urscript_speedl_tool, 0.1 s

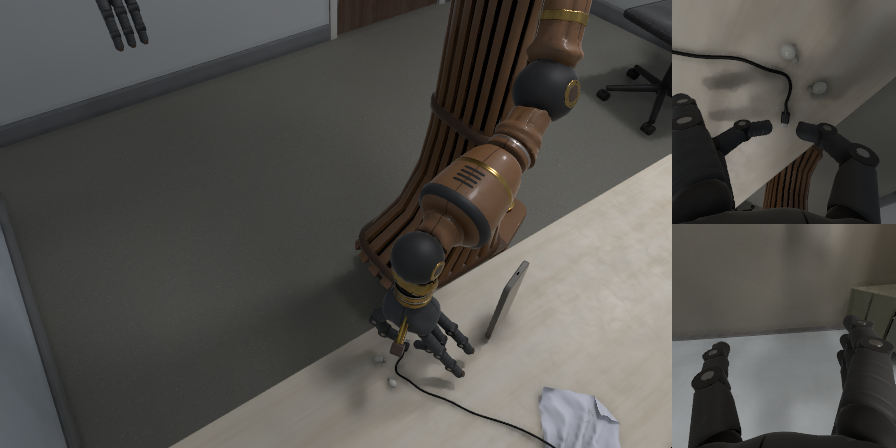R -413 484 956, 0 100 0, 54 0 -84, 126, tips 0 -75 145, 23 74 147, 0 74 147, -23 74 147. L 125 823 466, 3 100 -2, -91 4 42, 24, tips 0 22 129, 23 -99 133, 0 -20 131, -23 -103 129. Camera 849, 0 74 67, 100 0 0

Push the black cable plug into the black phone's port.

speedl(in_tool([0.000, 0.000, 0.000, 0.00, 0.00, 0.00]), a=5) # right
rq_move(0) # right
set_thumb([0.000, 0.000, 0.000]) # right
set_index([0.000, 0.000, 0.000]) # right
set_middle([0.000, 0.000, 0.000]) # right
set_ring([0.000, 0.000, 0.000]) # right
speedl(in_tool([0.006, -0.001, 0.032, 0.00, 0.00, 0.00]), a=5) # left
rq_move(206) # left
set_thumb([0.000, 0.000, 0.000]) # left
set_index([0.000, 0.000, 0.000]) # left
set_middle([0.000, 0.000, 0.000]) # left
set_ring([0.000, 0.000, 0.000]) # left
